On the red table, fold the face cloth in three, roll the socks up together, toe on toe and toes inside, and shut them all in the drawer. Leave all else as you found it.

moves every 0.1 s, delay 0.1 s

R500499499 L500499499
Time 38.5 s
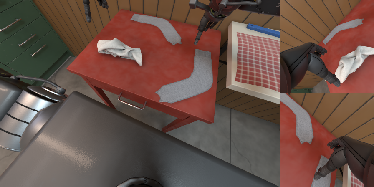C564 R558572352500600500542500591081t513490603i518589604m503590605r489590602l476588586e593518269 L459552354500600500458500409081t513510603i518411604m503410605r489410602l476412586e388521291 E525564

R500497499 L500497498
R500493499e500494501 L500493498e501493501
R500486498e500487501 L501485498e501485501
R501478498e500479500 L501477498e501477501
R501471498e500474500 L501470498e502472500
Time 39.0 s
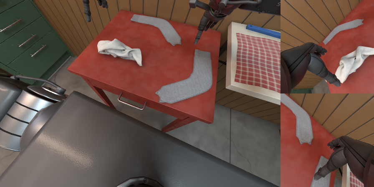C564 R558572352500600500542500591081t513490603i518589604m503590605r489590602l476588586e593518269 L459552354500600500458500409081t513510603i518411604m503410605r489410602l476412586e388521290 E525564

R501467499e499471500 L500467499e502469500
R500466499e499471500 L500466499e502468500
R500469499e499472501 L500470499e501470500
R500471499e500473501 L500471499e501471501
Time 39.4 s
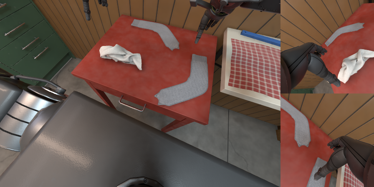C564 R558571352500600500542500591081t513490603i518589604m503590605r489590602l476588586e593518268 L459551354500600500458500409081t513510603i518411604m503410605r489410602l476412586e388520290 E525564

R501472499e500472501 L500471499e500471501
R501470498e500471501 L500469498e501470501
R501470498e500471500 L501469498e501469500
R500470498e500472500 L501470498e501470500
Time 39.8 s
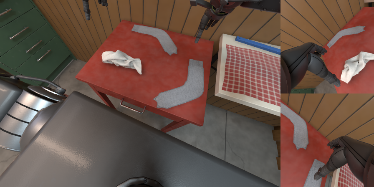C564 R558571352500600500542500591081t513490603i518589604m503590605r489590602l476588586e593518268 L459551354500600500458500409081t513510603i518411604m503410605r489410602l476412586e388520290 E525564

R500472499e499473501 L501472499e501471501
R500472499e500473501 L500473499e500472501
R500471499e500472501 L500471499e500471501
R501471498e500471501 L500471498e500471501
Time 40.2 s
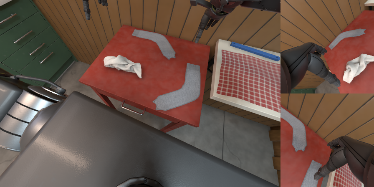C564 R558570352500600500542500591081t513490603i518589604m503590605r489590602l476588586e593518268 L459550354500600500458500409081t513510603i518411604m503410605r489410602l476412586e388520290 E525564

R501474498e500472501 L500473498e500472501
R501480498e500477501 L500479498e499477501
R500487499
hold
